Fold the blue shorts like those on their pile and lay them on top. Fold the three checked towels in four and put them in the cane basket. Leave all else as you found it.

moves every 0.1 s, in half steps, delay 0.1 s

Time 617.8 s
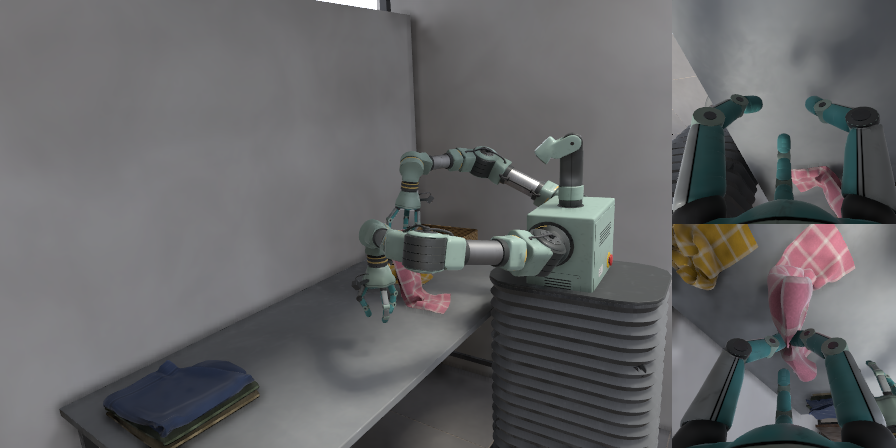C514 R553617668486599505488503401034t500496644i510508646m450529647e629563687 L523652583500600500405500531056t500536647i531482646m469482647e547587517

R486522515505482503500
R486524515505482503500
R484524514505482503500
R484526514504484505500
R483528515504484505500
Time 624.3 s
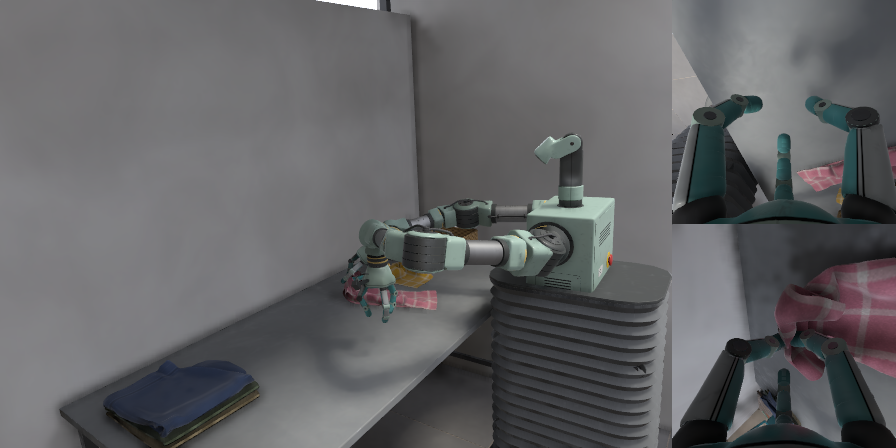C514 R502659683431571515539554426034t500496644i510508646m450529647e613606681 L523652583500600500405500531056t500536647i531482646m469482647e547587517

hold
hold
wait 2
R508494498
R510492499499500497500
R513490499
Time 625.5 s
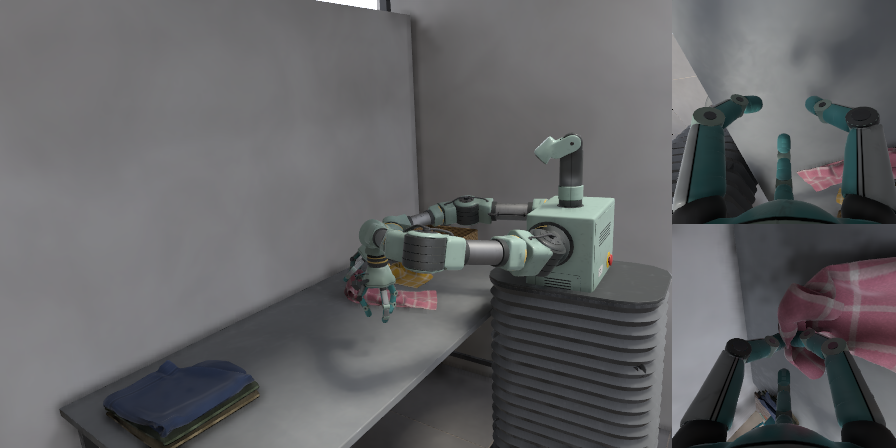C514 R505656683435574515542552425034t500496644i510508646m450529647e613603682 L523652583500600500405500531056t500536647i531482646m469482647e547587517

R527478495500498488500
R528478496500500486500
R529476495501500484500
R530476493499500483500
R530478493499498483500
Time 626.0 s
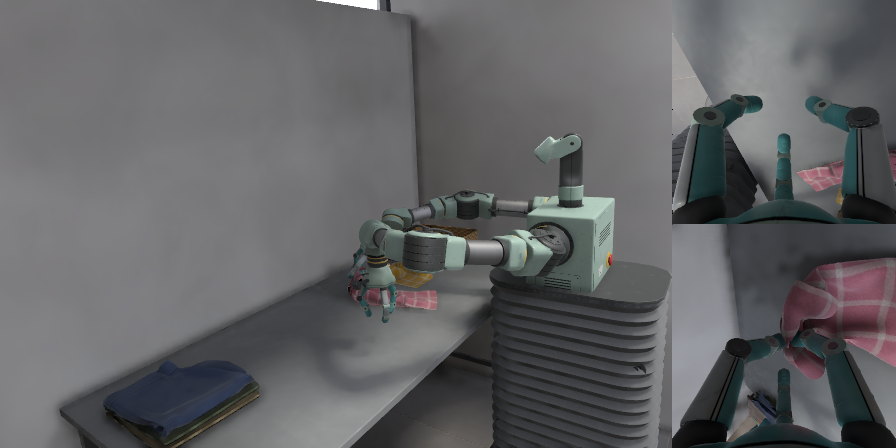C514 R510653682442580514547547426034t500496644i510508646m450529647e614598682 L523652583500600500405500531056t500536647i531482646m469482647e547587517

R532478494499498483500
R533480492499498483500
R533480492499500483500
R531482491499500483500
R531482491497498482500
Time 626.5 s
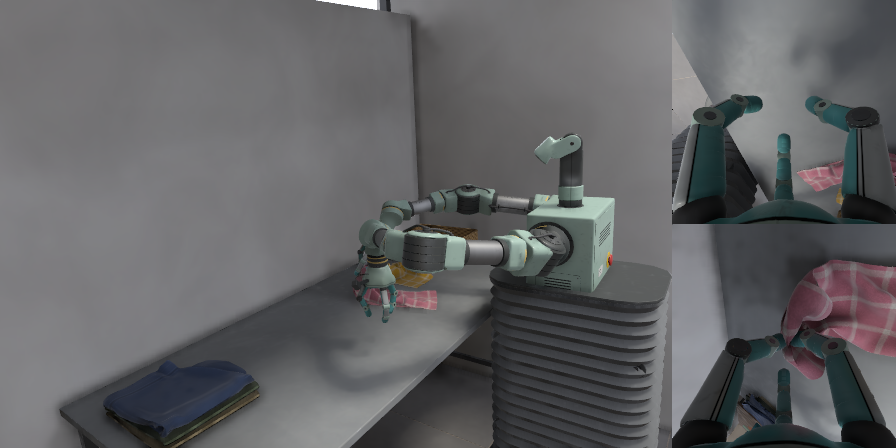C514 R515649680452587513553541426034t500496644i510508646m450529647e614593682 L523652583500600500405500531056t500536647i531482646m469482647e547587517

R530484490496498483500
R530482490496498483500
R530484490496498483500
R531484491497498482500
R531486491497498482500
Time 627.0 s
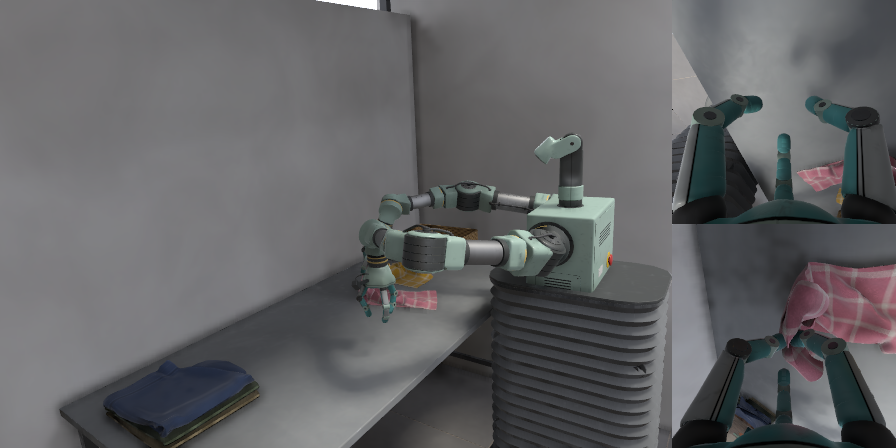C514 R521647678462592511559532426034t500496644i510508646m450529647e614590679 L523652583500600500405500531056t500536647i531482646m469482647e547587517

R531488491496498483500
R531490491496498483500
R532492490496498483500
R533494488496500483500
R536498487496500483500
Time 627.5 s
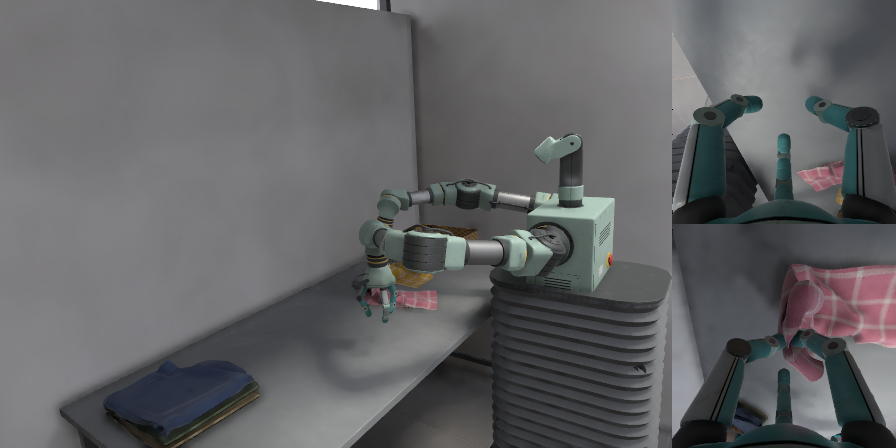C514 R526645676473596508563523426034t500496644i510508646m450529647e613588677 L523652583500600500405500531056t500536647i531482646m469482647e547587517

R538502488496500483500
R540508489494500482500
R540514489494500482500
R542518489494500482500
R543522487494500482500
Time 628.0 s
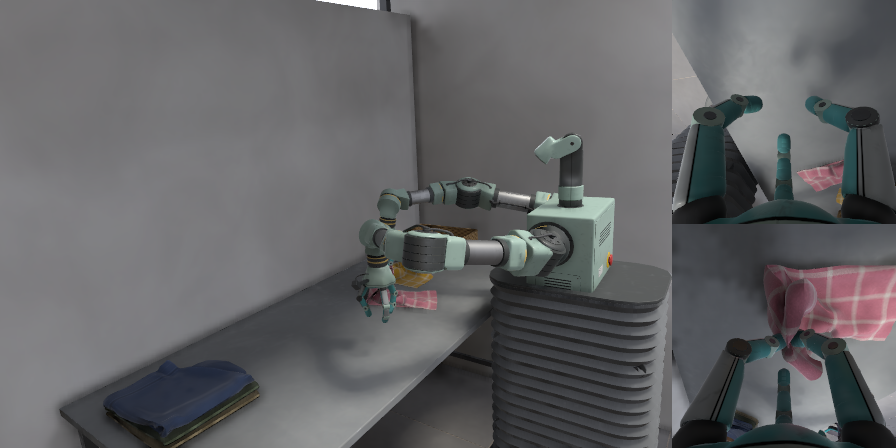C514 R533648674485599505565513425034t500496644i510508646m450529647e613587677 L523652583500600500405500531056t500536647i531482646m469482647e547587517

R543522487493500484500
R542522486495500485500
R542522486495500485500
R541522488495500485500
R541522488495500485500
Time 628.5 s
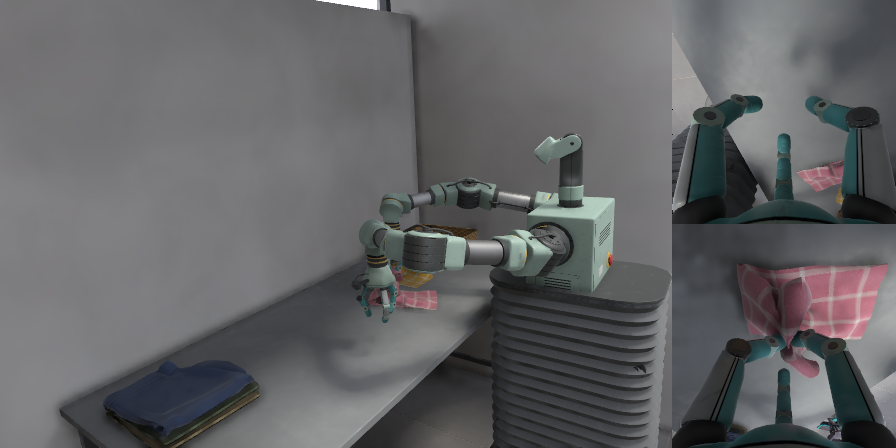C514 R541653671496600501566504425034t500496644i510508646m450529647e614588680 L523652583500600500405500531056t500536647i531482646m469482647e547587517

R541524488495500485500
R541526488495500485500
R541526488495500485500
R540526489495500485500
R538524488494500487500
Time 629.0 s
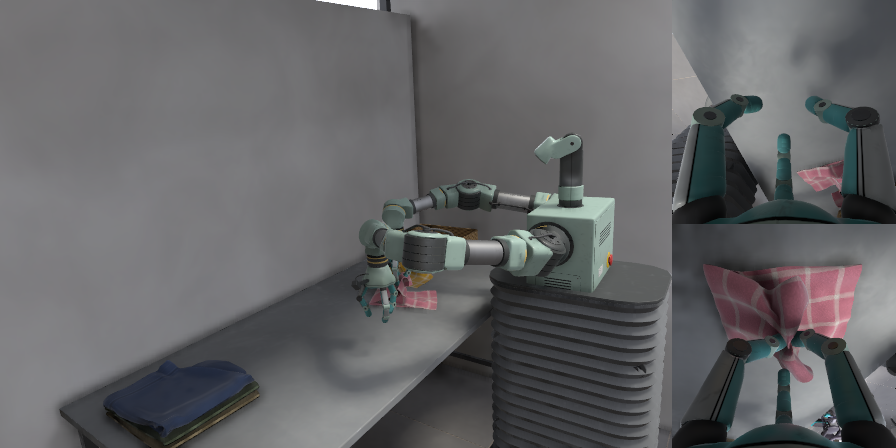C514 R549658669506600498566494425034t500496644i510508646m450529647e615590682 L523652583500600500405500531056t500536647i531482646m469482647e547587517

R535524489496500488500
R532522490496500491500
R529520492498500492500
R526518493497500493500
R523516493
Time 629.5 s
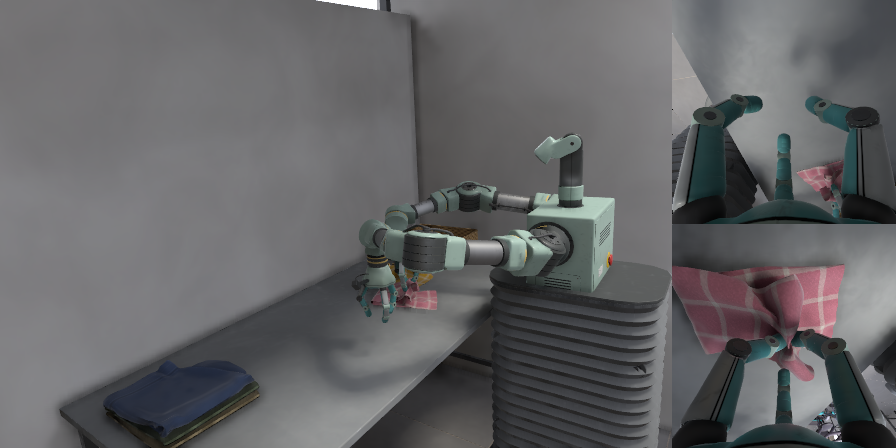C514 R555663667513599495565488425034t500496644i510508646m450529647e616592684 L523652583500600500405500531056t500536647i531482646m469482647e547587517

R520514494498500496500
R518510494498500496500
R515508498
R514506497499500497500
hold
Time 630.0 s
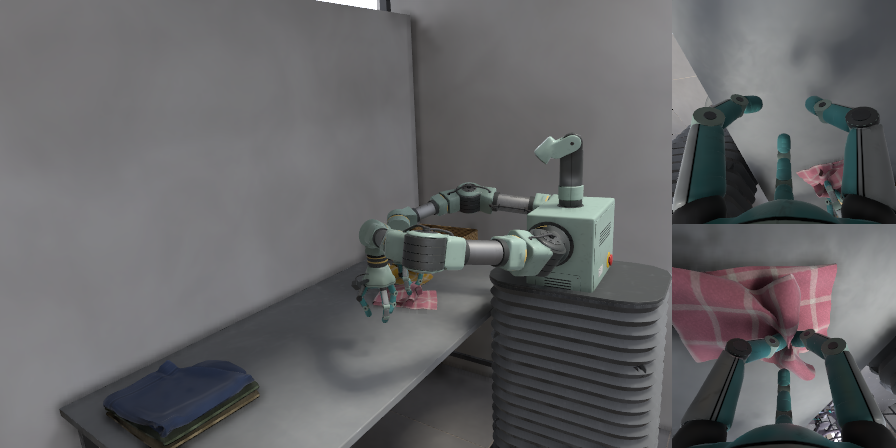C514 R558666666516599494565485425034t500496644i510508646m450529647e616593686 L523652583500600500405500531056t500536647i531482646m469482647e547587517

hold
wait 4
R502498501
hold
hold
hold
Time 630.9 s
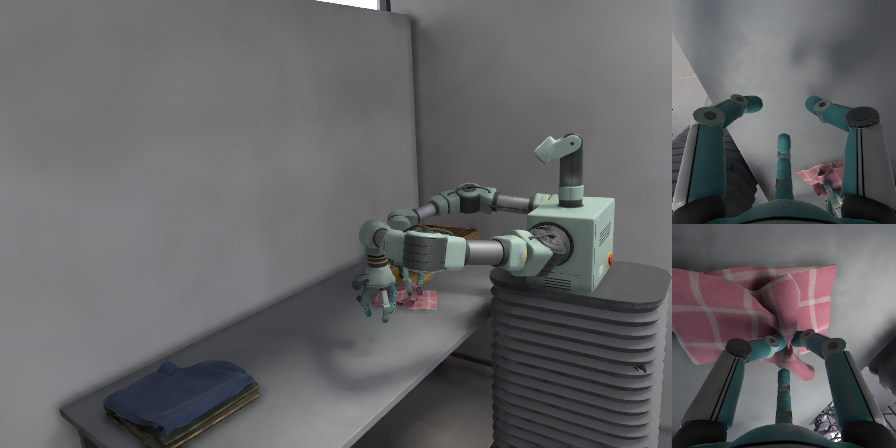C514 R558666666516599494565485425034t500496644i510508646m450529647e616594686 L523652583500600500405500531056t500536647i531482646m469482647e547587517

R507502500
R510506499
R512510500
R512512500
R512514500501498498500
R512512500
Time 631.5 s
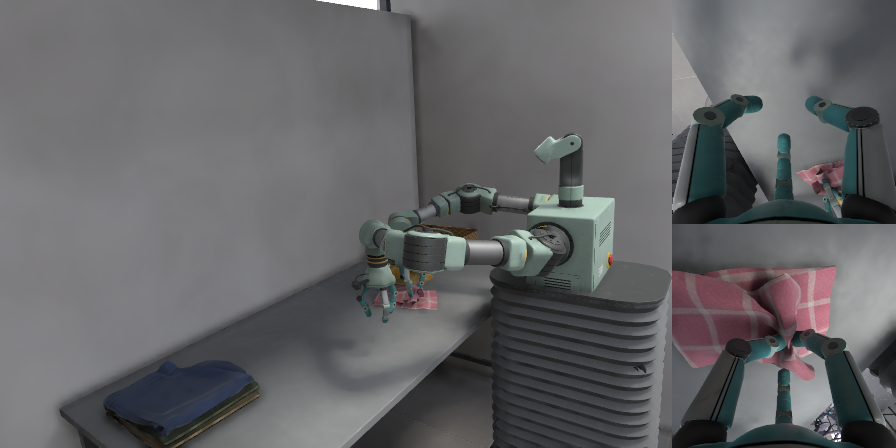C514 R559668666516599494565485425034t500496644i510508646m450529647e617595687 L523652583500600500405500531056t500536647i531482646m469482647e547587517

R510508499
R507502500500500500500
hold
hold
R503498499
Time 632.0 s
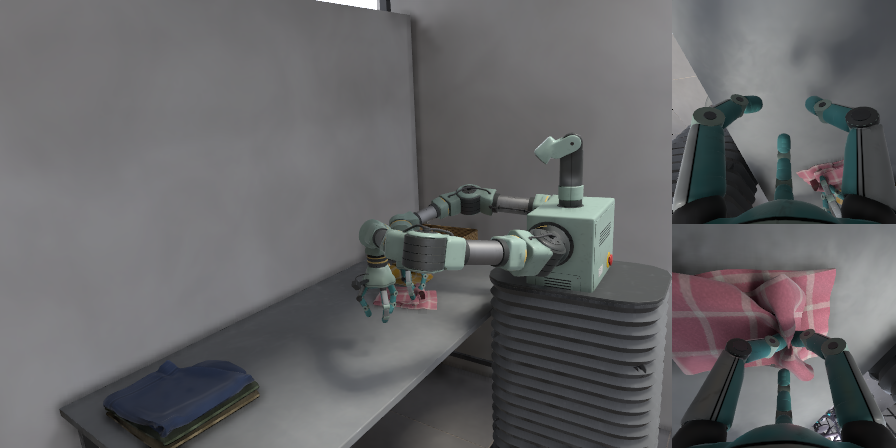C514 R560670666517598495565485426034t500496644i510508646m450529647e617595687 L523652583500600500405500531056t500536647i531482646m469482647e547587517

hold
Rt500483502i512504500
hold
Rt500482502i512506501
Rt500482502i514508502
Rt500487501i515508501
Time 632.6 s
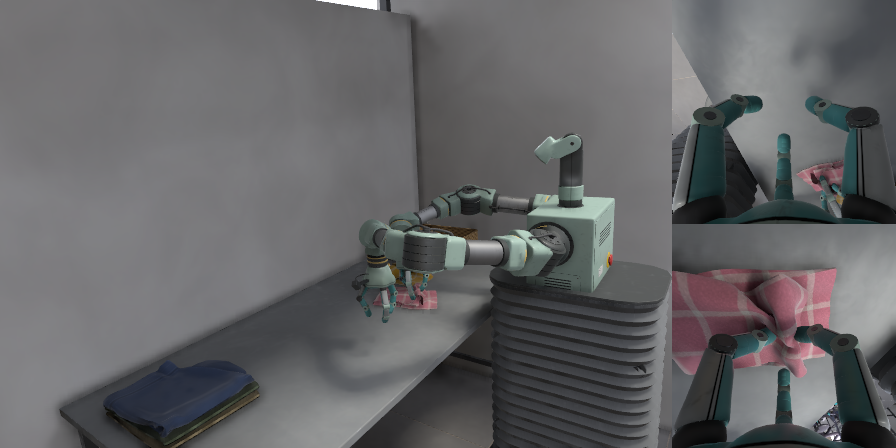C514 R560670666517598495565485426054t500477646i521512646m450529647e617595687 L523652583500600500405500531056t500536647i531482646m469482647e547587517

Ri515508501
Ri511506500
hold
hold
hold
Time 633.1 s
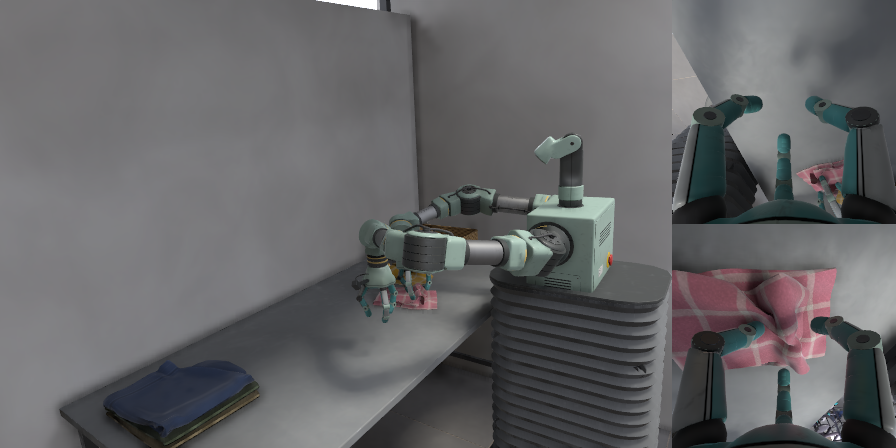C514 R560670666517598495565485426075t500466647i539522647m450529647e617595687 L523652583500600500405500531056t500536647i531482646m469482647e547587517

R504492500
R504486500499500502500
R504476500
R503468499498500503500
R502462501
R500458500500500504500
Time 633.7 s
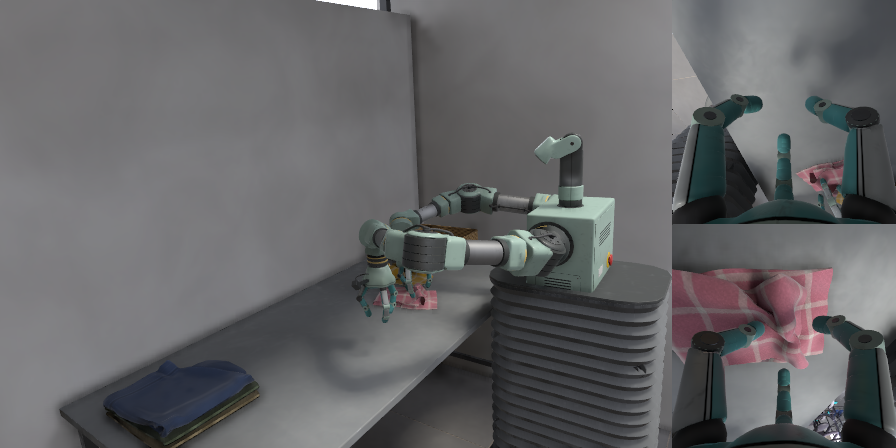C514 R560667666516599494565485426075t500466647i539522647m450529647e618593688 L523652583500600500405500531056t500536647i531482646m469482647e547587517

R499460502499502506500
R497466501499502506500
R493474503497502508500
R488482504497502508500
R480488506496502510500
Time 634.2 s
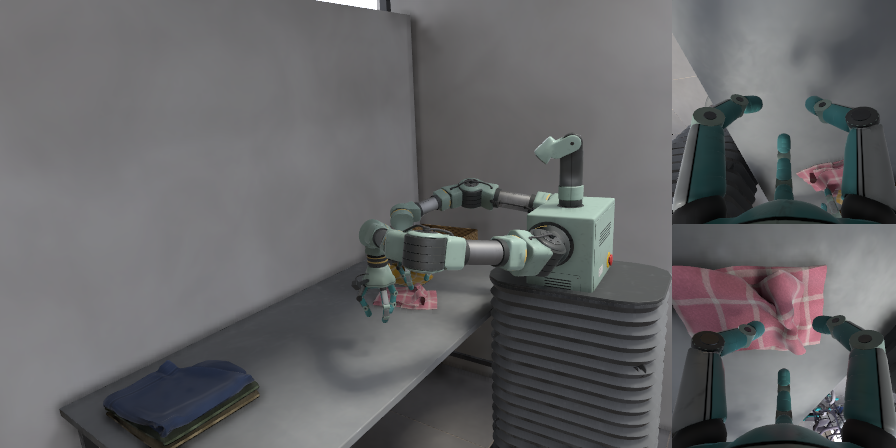C514 R559660666512599493565487425075t500466647i539522647m450529647e619589689 L523652583500600500405500531056t500536647i531482646m469482647e547587517

R471492505495504511500
R464492506495504511500
R460492508495504511500
R460494511495504511500
R463496510495504511500
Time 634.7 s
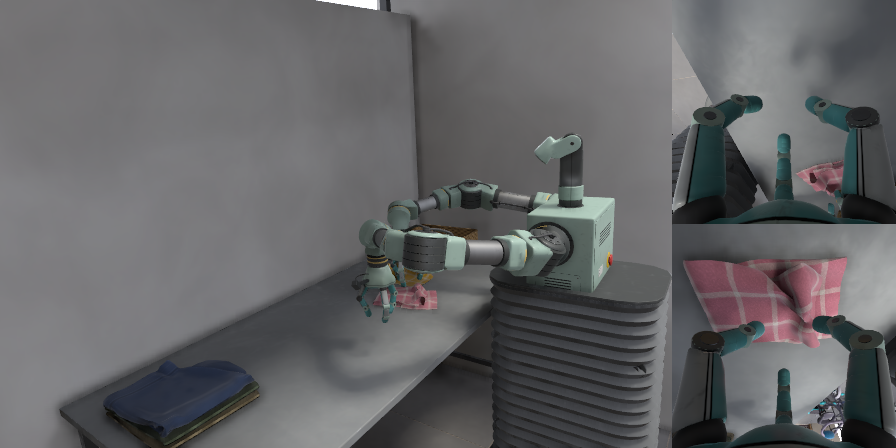C514 R551659667505599490564489424075t500466647i539522647m450529647e617591687 L523652583500600500405500531056t500536647i531482646m469482647e547587517

R466502509496504510500
R470506507497502508500
R472514506500502507500
R475518506500502507500
R480522506501502506500
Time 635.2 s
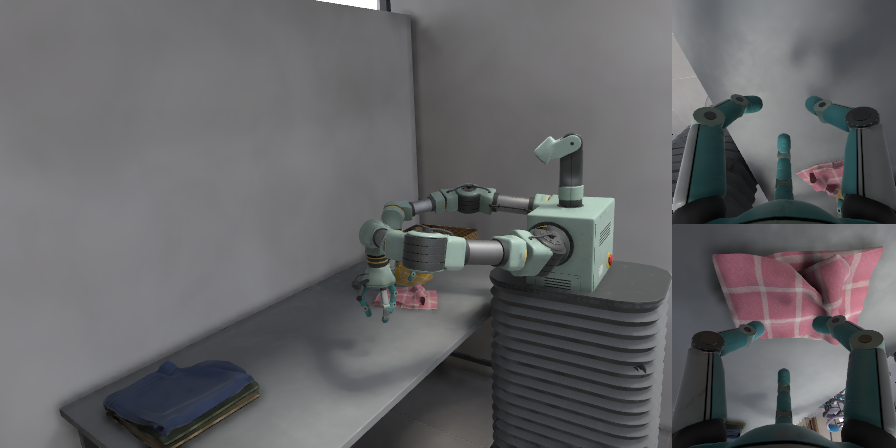C514 R544660669499599488563491423075t500466647i539522647m450529647e615595683 L523652583500600500405500531056t500536647i531482646m469482647e547587517

R484522507501502506500
R490518505
R493514503
R497508501
hold
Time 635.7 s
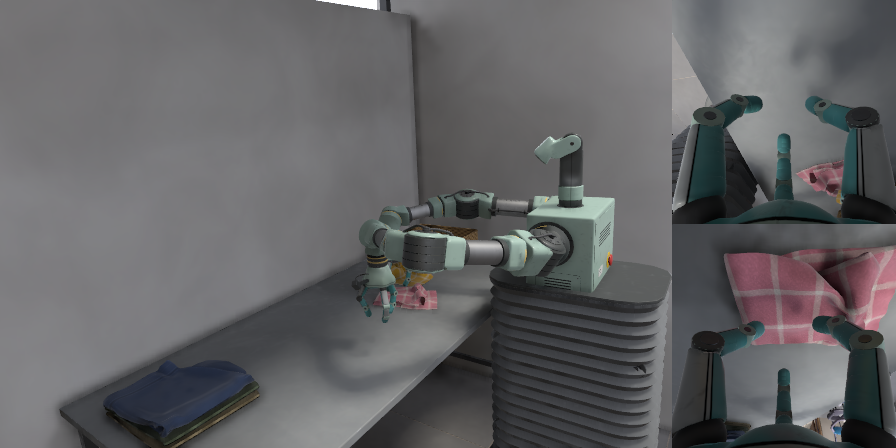C514 R540664670496599488563493422075t500466647i539522647m450529647e613598680 L523652583500600500405500531056t500536647i531482646m469482647e547587517

hold
hold
R504504500
R504514500501502503500
R504522500
R504526500
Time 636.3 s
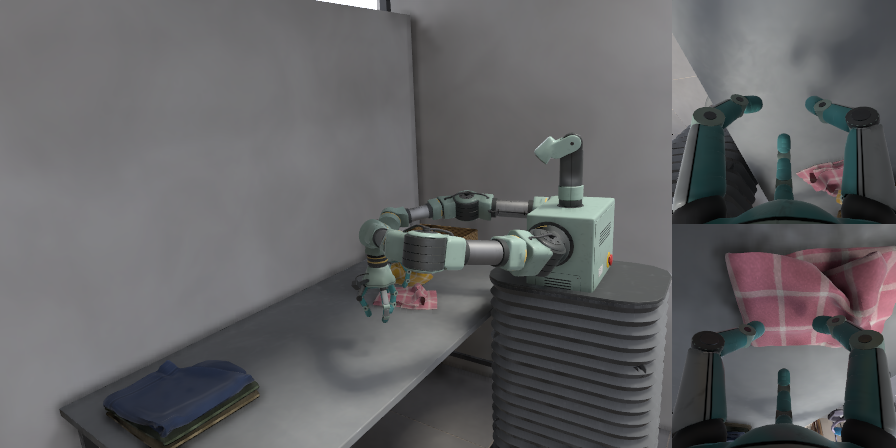C514 R540666670496599489562494422075t500466647i539522647m450529647e613600681 L523652583500600500405500531056t500536647i531482646m469482647e547587517

R504526500
R503524502
hold
R504508500
hold
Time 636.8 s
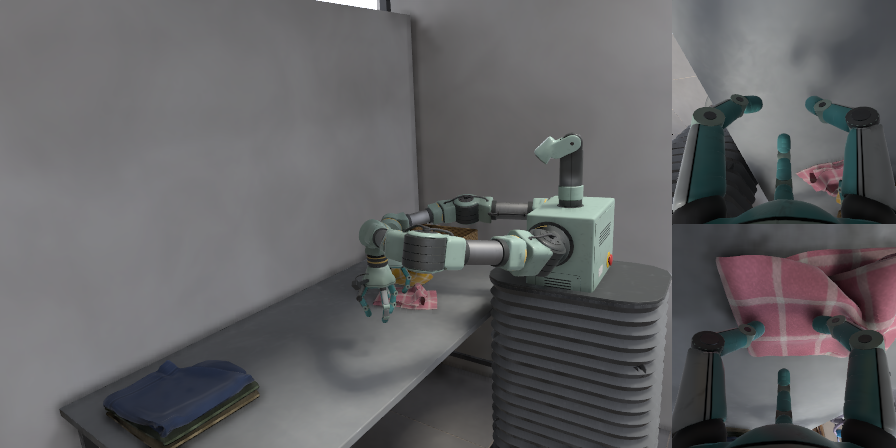C514 R539671670495599489562494422075t500466647i539522647m450529647e613603681 L523652583500600500405500531056t500536647i531482646m469482647e547587517

hold
hold
hold
R504502500
R504510500
R503518499
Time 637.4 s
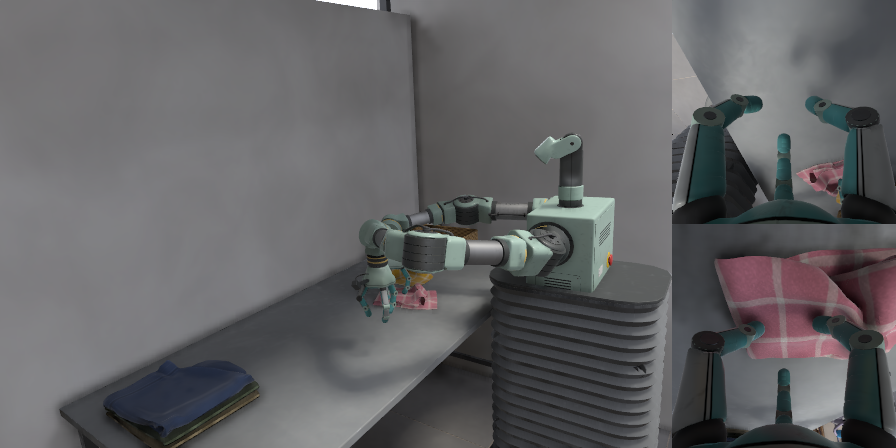C514 R539672670495599489562494422075t500466647i539522647m450529647e613603681 L523652583500600500405500531056t500536647i531482646m469482647e547587517

R504524498
R504526498
R504528498
R503524499
R506516499
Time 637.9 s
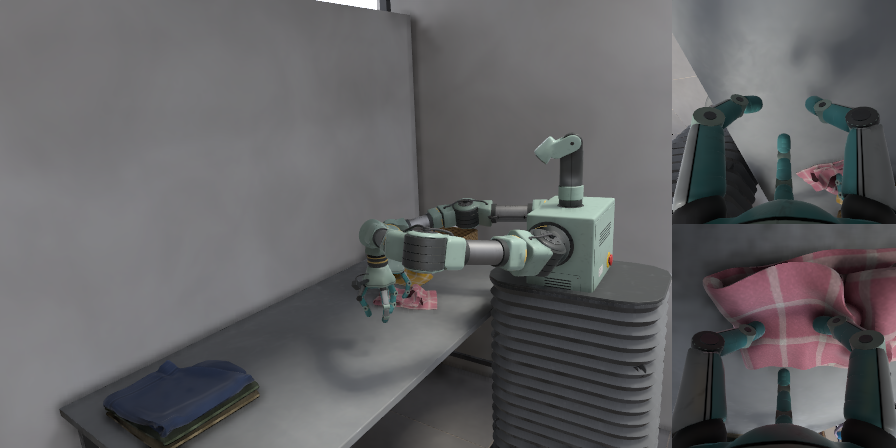C514 R539676670495599489562494422075t500467646i539523646m450529647e612606679 L523652583500600500405500531056t500536647i531482646m469482647e547587517

R506512499
R504508500
hold
hold
hold
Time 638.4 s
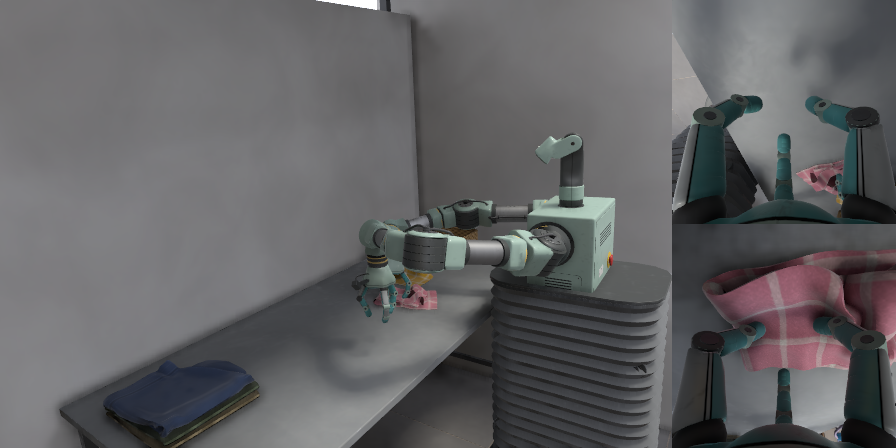C514 R539676670495599489562494422074t500467646i538523646m450529647e612606679 L523652583500600500405500531056t500536647i531482646m469482647e547587518

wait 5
Rt500514502i488492502
Rt500517500i490493503
R504508498t500519498i487491500
Rt500522494i485490498
Rt500520494i485490498
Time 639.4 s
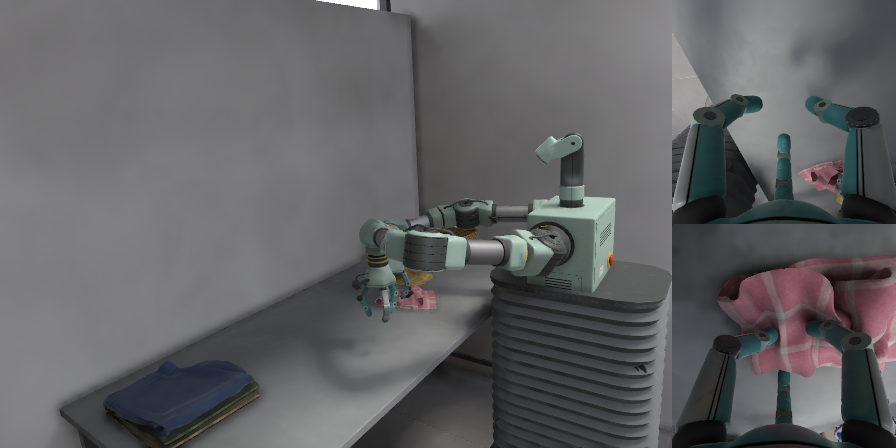C514 R539676671496599489562494422051t500489645i526517647m450529647e612606679 L523652583500600500405500531056t500536647i531482646m469482647e547587517

Ri487490498
R504504498i487490497
Ri487490496
Ri486490495
Ri486490494
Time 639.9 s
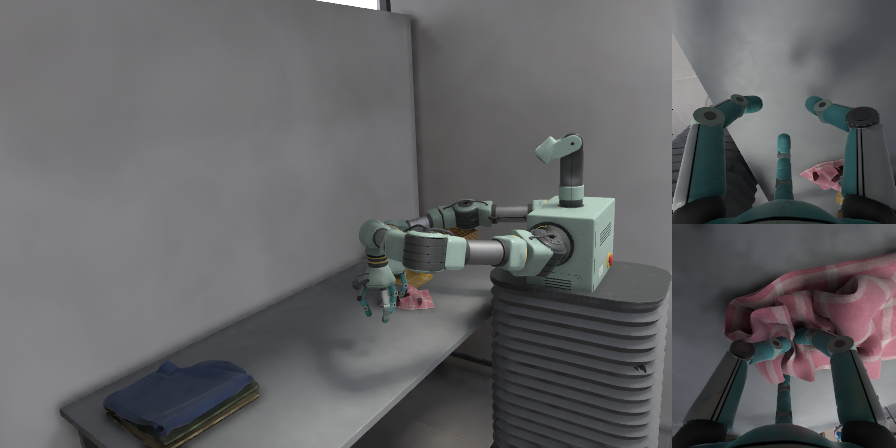C514 R539677670495599489562494422035t500500643i515510646m450529647e612606679 L523652583500600500405500531056t500536647i531482646m469482647e547587517

Ri485489493
Rt500505495i485489493
hold
Ri484489492
Rt500503498
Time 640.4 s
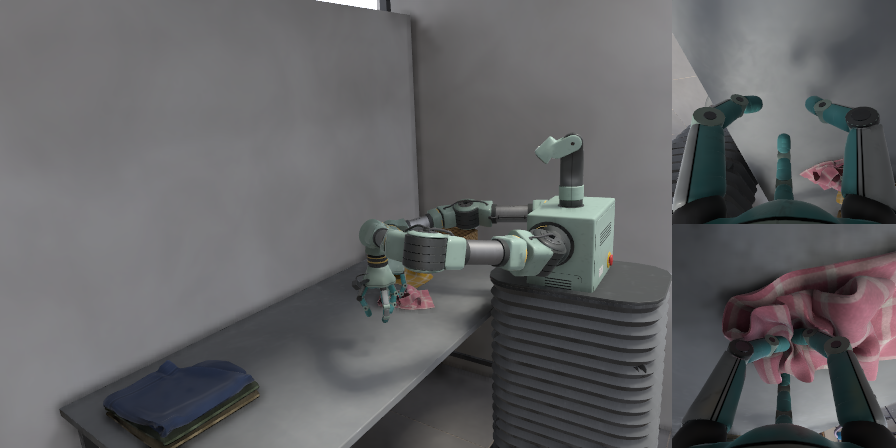C514 R539677670495599489562494422034t500500641i513509646m450529647e612606679 L523652583500600500405500531056t500536647i531482646m469482647e547587517

Rt500503499
R504498500
R506496499
R506494499
R509488496502500501500
R512480496
R515470495503500499500
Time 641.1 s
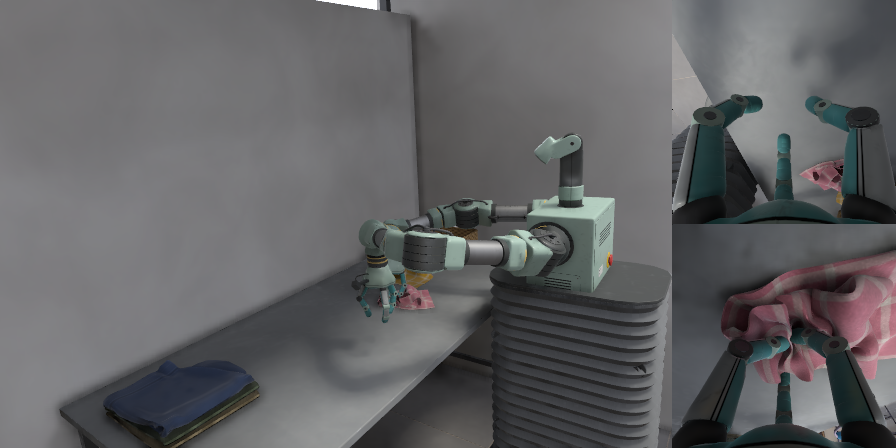C514 R539676670495599489562494422034t500499642i513508647m450529647e613605681 L523653583500600500405500531056t500536647i531482646m469482647e547587517

R517466496
R515464495
R515466495501500498500
R515468495
R515468495
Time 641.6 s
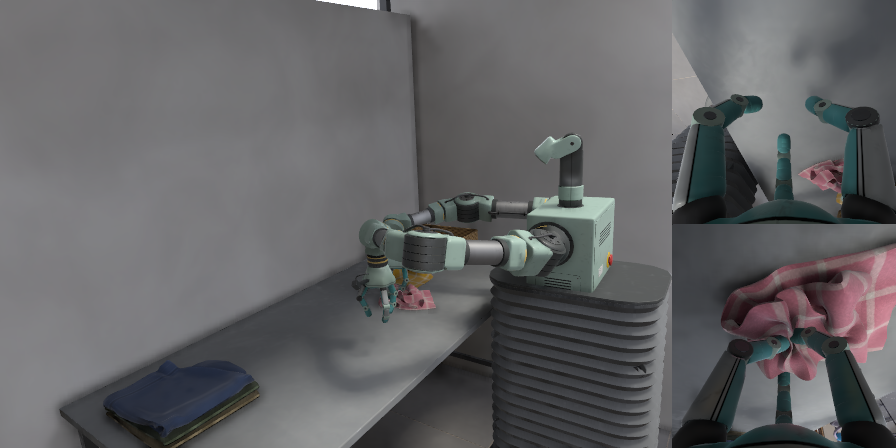C514 R542670669496599490562495422034t500499642i513508647m450529647e614600683 L523652583500600500405500531056t500536647i531482646m469482647e547587517

R515468495503500499500
R515468495
R514470497
R511478497
hold
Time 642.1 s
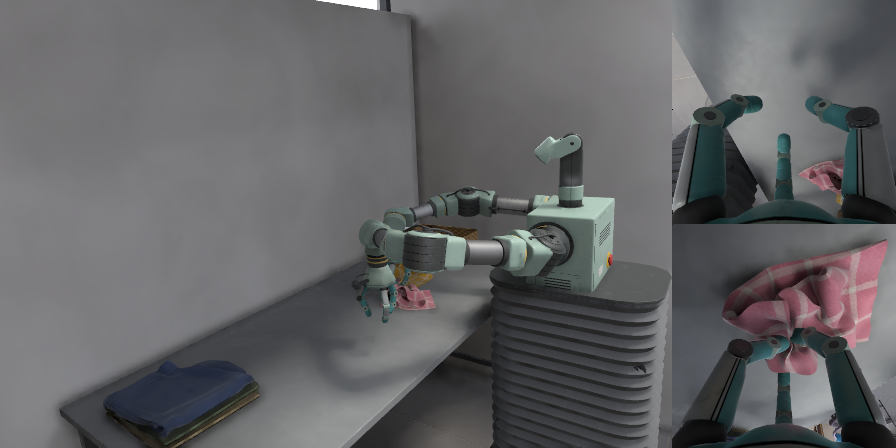C514 R544664668496600492562496422034t500499642i513508647m450529647e616595685 L523652583500600500405500531056t500536647i531482646m469482647e547587517

hold
R504496500
hold
R504496500
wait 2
R499500502
R495506504
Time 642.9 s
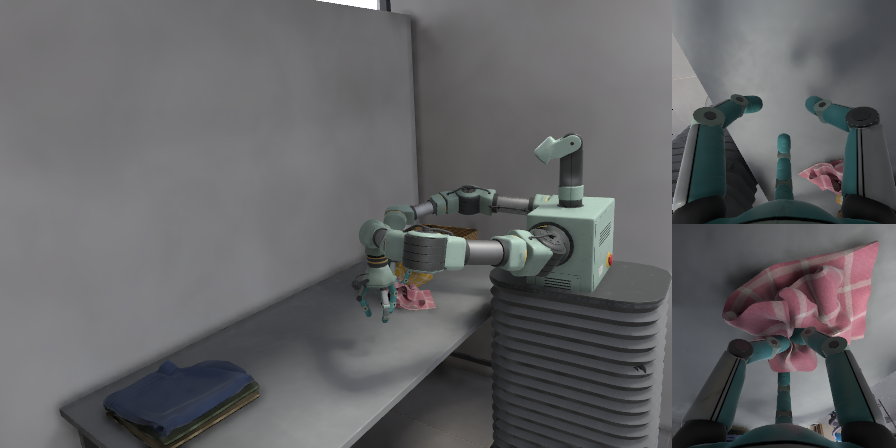C514 R544663669496600492562496422034t500499642i513508647m450529647e616595685 L523652583500600500405500531056t500536647i531482646m469482647e547587517

R490514505
R489518507
R487522506
R489524507497498501500
R491526506
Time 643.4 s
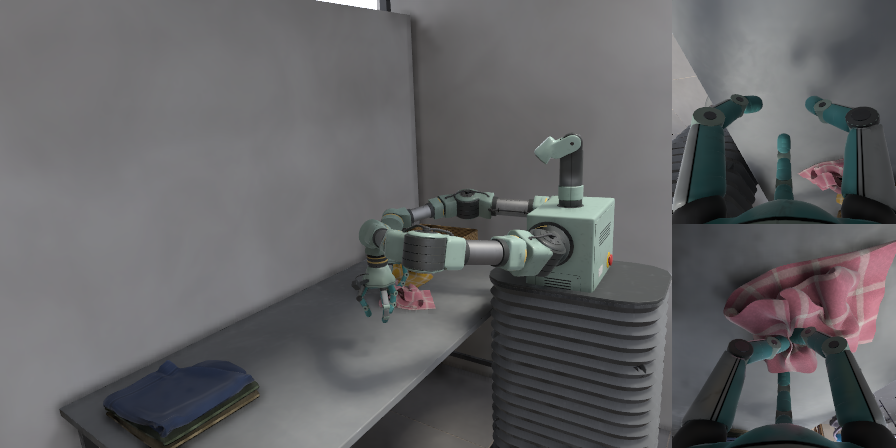C514 R541667670497600491562495422034t500499642i513508647m450529647e613599681 L523652583500600500405500531056t500536647i531482646m469482647e547587517

R495528504
R500530504499500502500
R502528501
R503524502499500502500
R504518500497500501500
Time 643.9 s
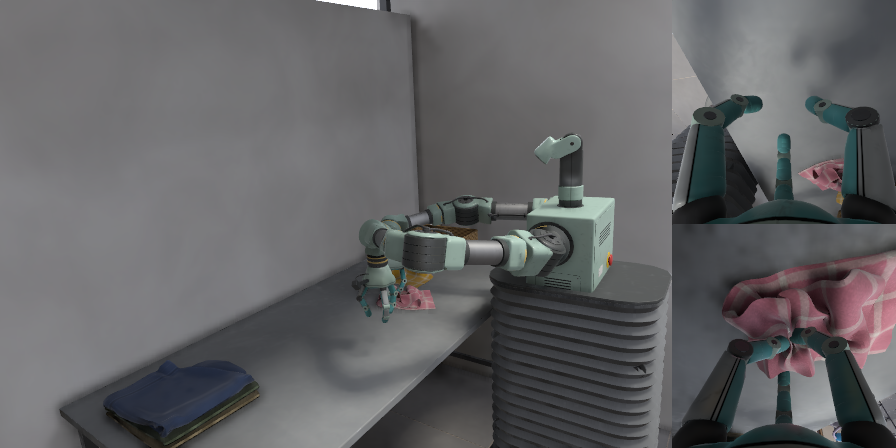C514 R539673670496599490563495422034t500499642i513508647m450529647e612604680 L523652583500600500405500531056t500536647i531482646m469482647e547587517

R504512500
hold
hold
hold
hold
hold
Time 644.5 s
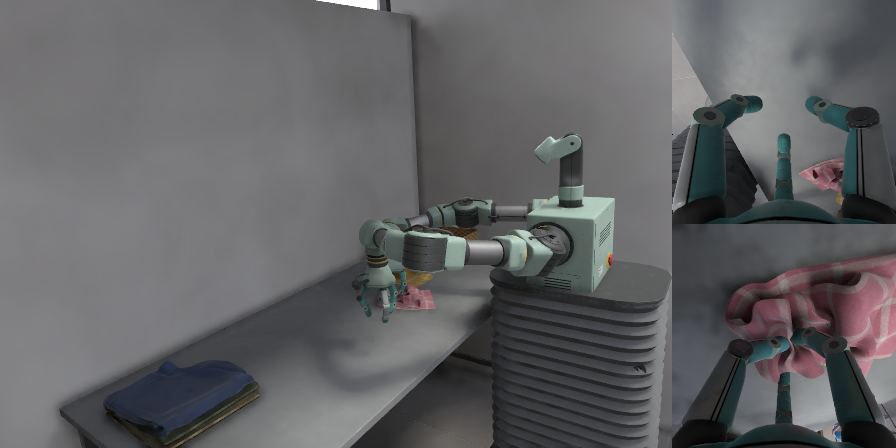C514 R539675670496599489563494422034t500499642i513508647m450529647e612605679 L523652583500600500405500531056t500536647i531482646m469482647e547587517

hold
R506500499
hold
R506502499
hold
hold
hold
R504500500
R504502500
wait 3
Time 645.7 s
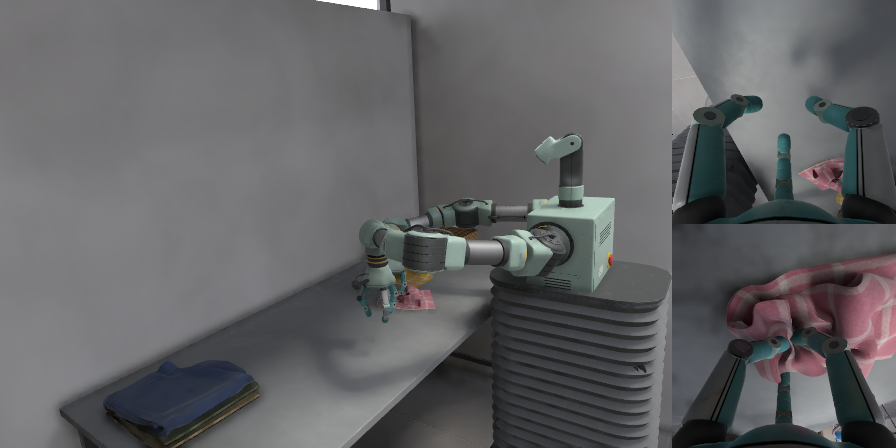C514 R539676671496599489563494422033t500499642i513509647m450529647e612606679 L523652583500600500405500531056t500536647i531482646m469482647e547587517

Rt500493505i499498497m492505500
Rt500482503i510505499
Rt500483502i511505500
Rt500483501i514507501
Rt500478503i515508501
Rt500477503i515509501
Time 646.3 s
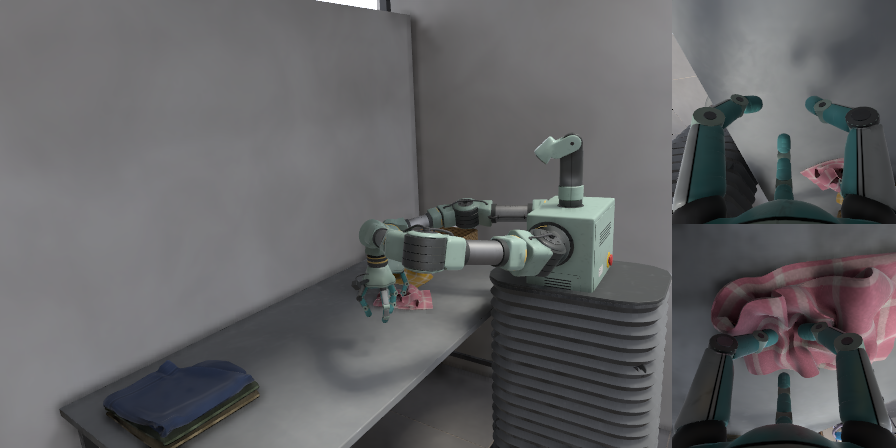C514 R539676670496599489563494422064t500479644i527515647m442533647e612606679 L523652583500600500405500531056t500536647i531482646m469482647e547587517

Ri515509500
Ri512507499
hold
hold
hold
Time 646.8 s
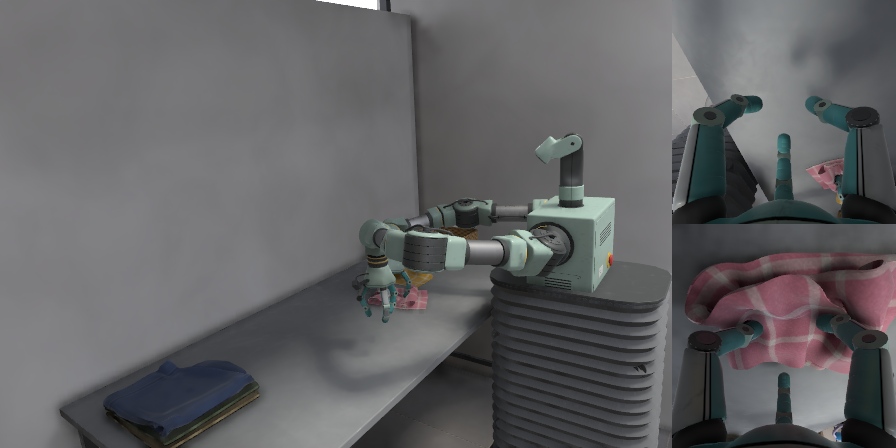C514 R539675670496599489563494422086t500465646i544525646m442533647e612605679 L523652583500600500405500531056t500536647i531482646m469482647e547587517

hold
R504490500
R506484499
R506470499
R506460499499502502500
R504450500499502502500
R504448500
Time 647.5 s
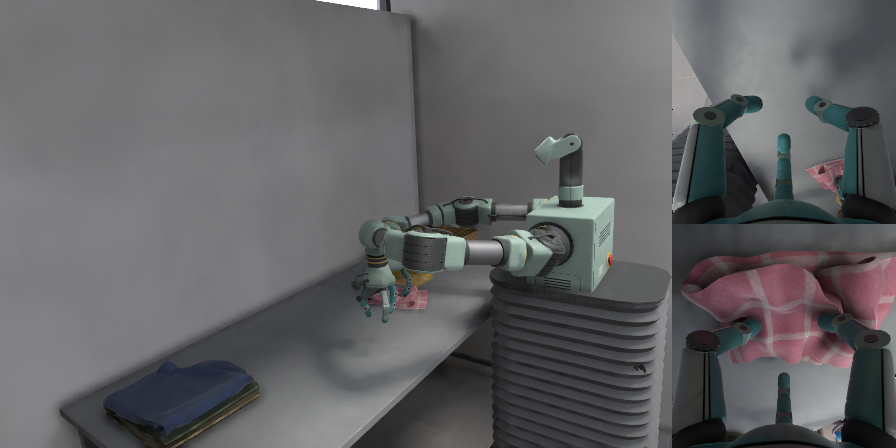C514 R539671670496599489563494422088t500461647i544525646m442533647e613602680 L523653583500600500405500531056t500536647i531482646m469482647e547587517

R501450503
R498452503
R496462502498500499500
R499476502
hold
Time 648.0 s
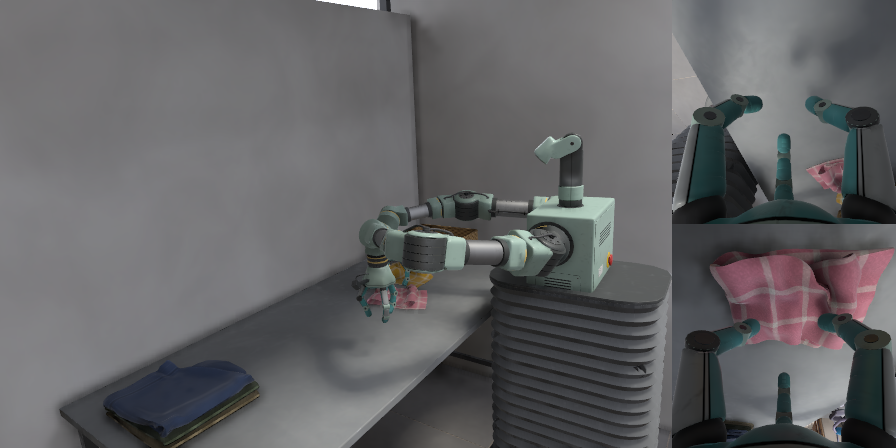C514 R538662671496599488562494422088t500461647i544525646m442533647e612598677 L523652583500600500405500531056t500536647i531482646m469482647e547587517

hold
hold
R504494500
R504490500
R504486500
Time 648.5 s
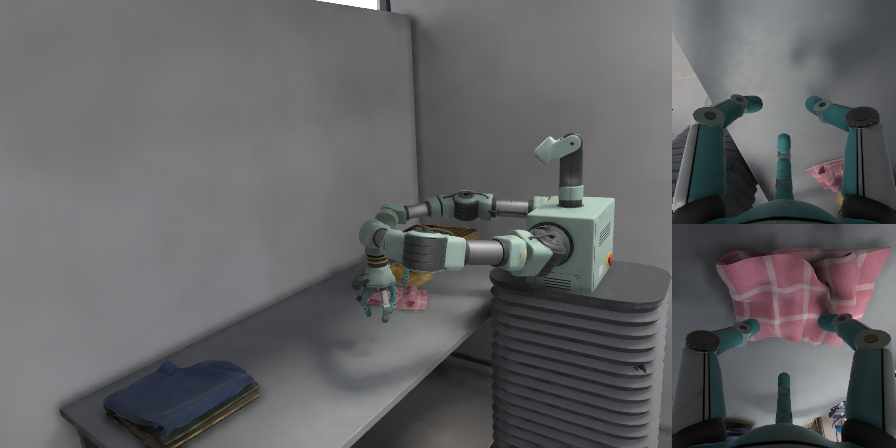C514 R538661671496599488562493422088t500461647i544525646m442533647e611598677 L523652583500600500405500531056t500536647i531482646m469482647e547587517

R504484500502500501500
hold
hold
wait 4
R508498498
hold
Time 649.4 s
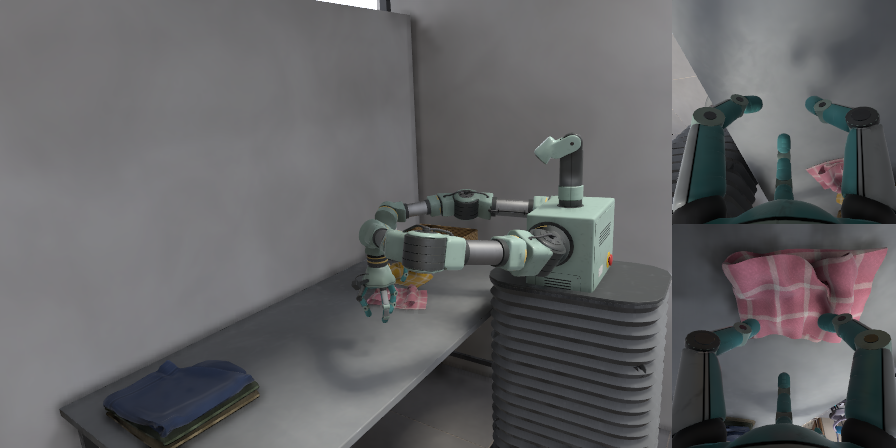C514 R537660671496599489562494422088t500461647i544525646m442533647e611597676 L523652583500600500405500531056t500536647i531482646m469482647e547587517

hold
hold
hold
R509496501
R511498502 B501502500
R514498504 B501504500
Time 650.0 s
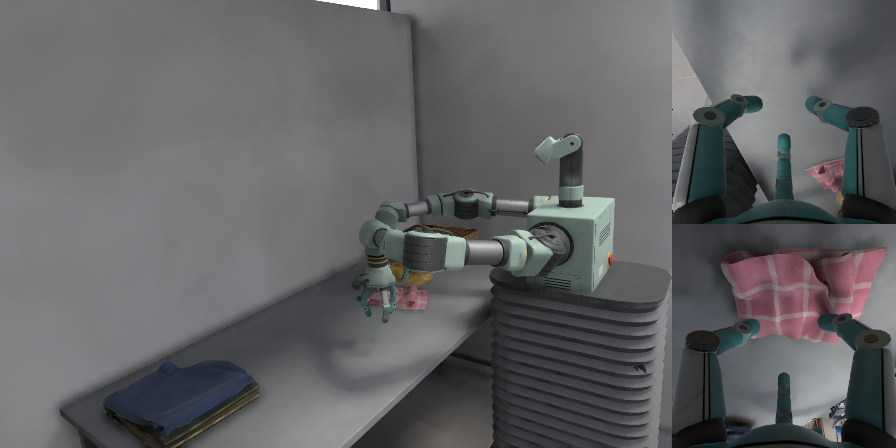C514 R538660671496599489562494422088t500461647i544525646m442533647e612597678 L523652583500600500405500531056t500536647i531482646m469482647e547587517

R516498508 B502506500
R521498508 B503508500
R526496511 B504510500
R529498514 B504511500
R533496516 B505512500
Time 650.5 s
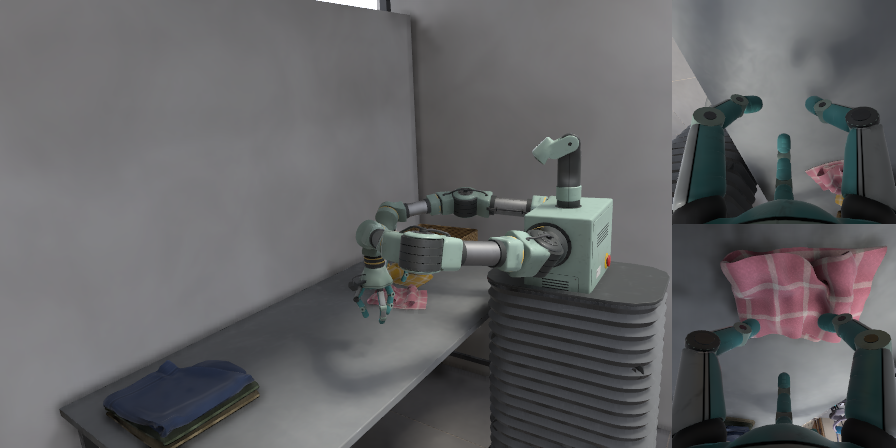C514 R537660671495599489562494422088t500461647i544525646m442533647e611595681 L519653581500600500405500531056t500536647i531482646m469482647e543587515

R536496518 B506514500
R538496519 B506515500
R538498519 B506516500
R540498518 B506516500
R543496522 B506517500
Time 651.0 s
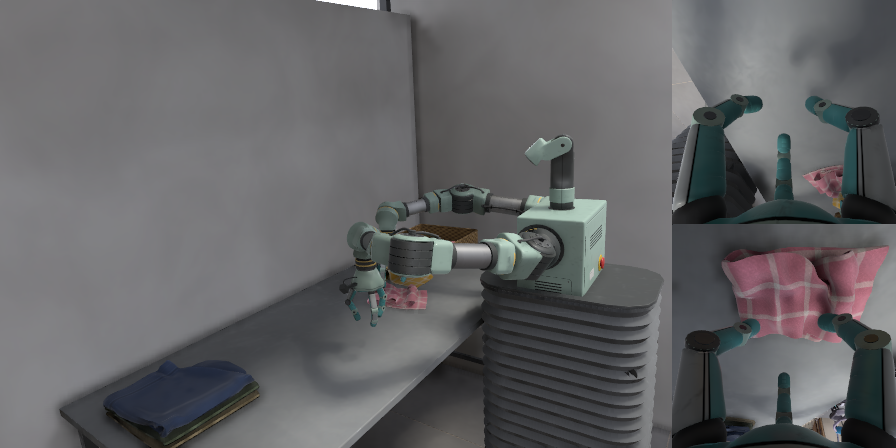C514 R537660671495599489562494422088t500461647i544525646m442533647e610593686 L513653577500600500405500531056t500536647i531482646m469482647e536587511

R541498521 B506517500
R541496521 B506516500
R538498519 B506515500
R537498521 B506514500
R535498520 B505513500
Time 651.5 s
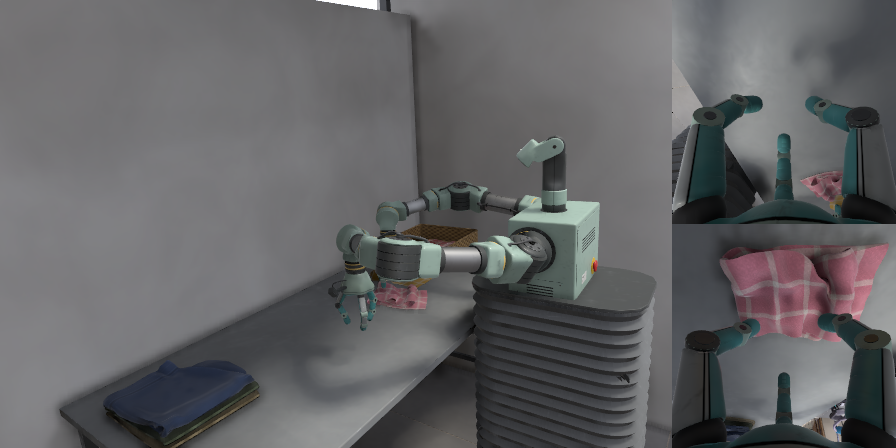C514 R537660671495599489562494422088t500461647i544525646m442533647e610591690 L506652573500600500405500531056t500536647i531482646m469482647e529587507

R531498515 B505512500
R528496513 B504511500
R524496510 B503509500
R520498510 B502506500
B502504500
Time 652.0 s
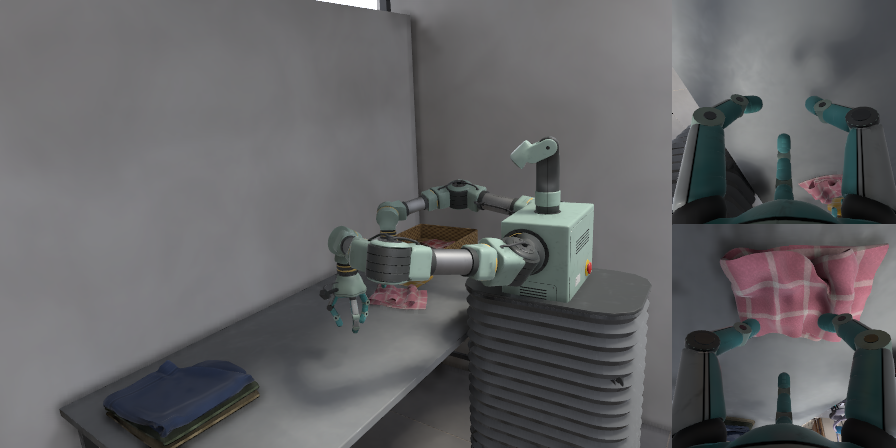C514 R537660671495599489562494422088t500461647i544525646m442533647e609590692 L501653570500600500405500531056t500536647i531482646m469482647e525587504

R511498505
hold
hold
hold
hold
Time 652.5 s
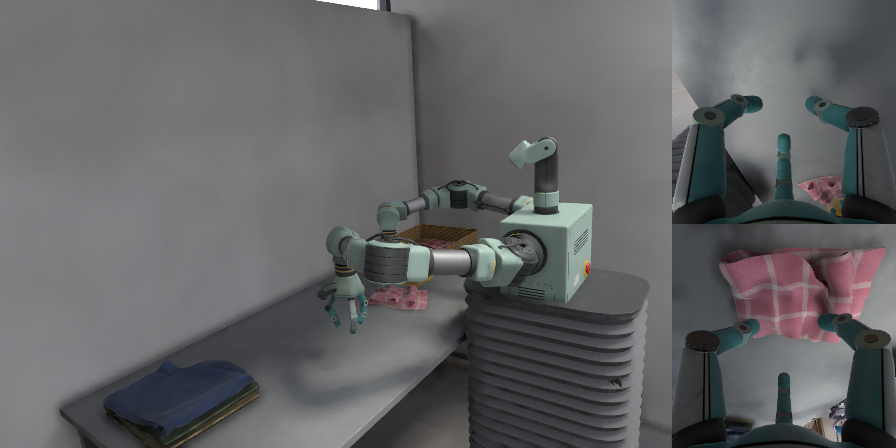C514 R538660671495599489562494422088t500461647i544525646m442533647e609590692 L500652570500600500405500531056t500536647i531482646m469482647e524587504

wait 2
Rt500501500i499500500
R507498500500498500500t500503500i492495500m508496500
R511498497502494501500i489494500m510494500
R518496497502490501500i490494500m510494500
R522496495504486500500i496498500m510494500
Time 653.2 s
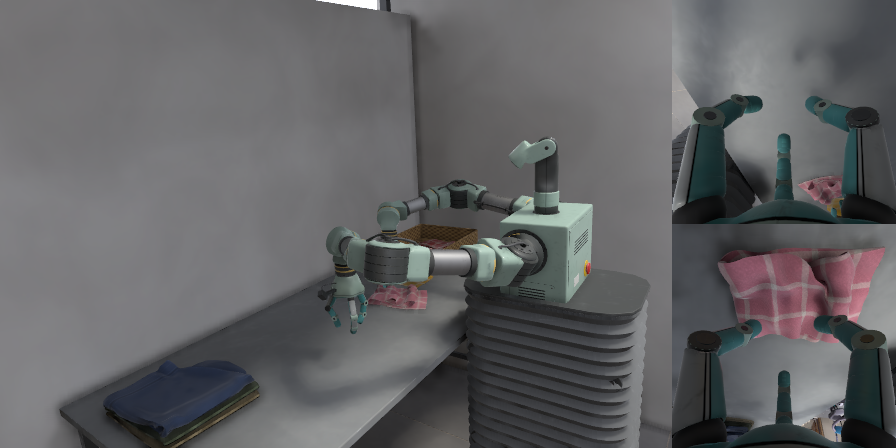C514 R539660671496599489563494423075t500464647i536521647m450529647e610590693 L500652570500600500405500531056t500536647i531482646m469482647e524587504

R528496494504484500500i496498500m510494500
R533498492504480500500m510494500
R535498493504478500500m510494500
R535498493504478500500t500503499i497498499m503498499
R535498493504478500500t500511497i487492496m511494497
